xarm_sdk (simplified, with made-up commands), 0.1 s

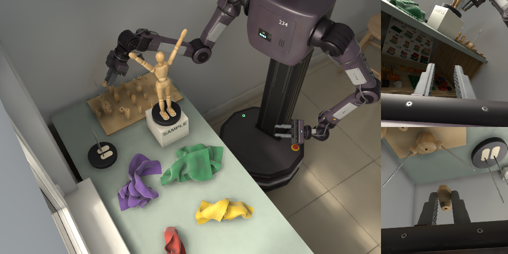R 626 -472 988, 54 -20 -82, 40 92 4, 21. L 192 149 703, 64 -76 11, -72 -54 43, 30. Base. Camera 1240 519 2207, -44 -38 -82, -64 77 -2
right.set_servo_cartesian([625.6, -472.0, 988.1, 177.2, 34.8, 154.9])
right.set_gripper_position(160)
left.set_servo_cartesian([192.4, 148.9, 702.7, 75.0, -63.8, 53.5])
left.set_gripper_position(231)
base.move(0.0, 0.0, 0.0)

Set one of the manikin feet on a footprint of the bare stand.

right.set_servo_cartesian([624.9, -471.7, 988.7, 177.3, 34.9, 155.0])
right.set_gripper_position(99)
left.set_servo_cartesian([192.1, 149.3, 702.7, 74.9, -63.8, 53.6])
base.move(24.7, -50.2, 4.4)
